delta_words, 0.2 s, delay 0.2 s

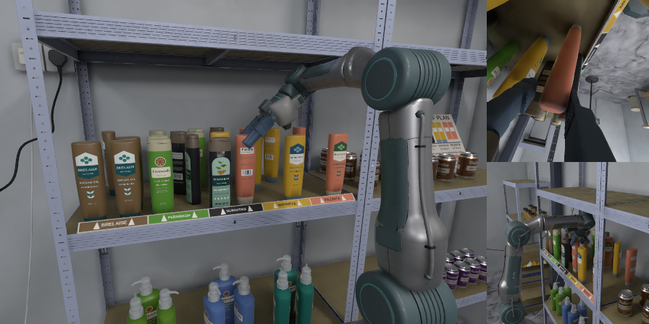R 15 121 804, -65 73 -21, 31 0 -95, 52. Base. Camera 1333, 0 22 98, 100 -1 0

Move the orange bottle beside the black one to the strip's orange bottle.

R down 1 tipaway 0 close 40
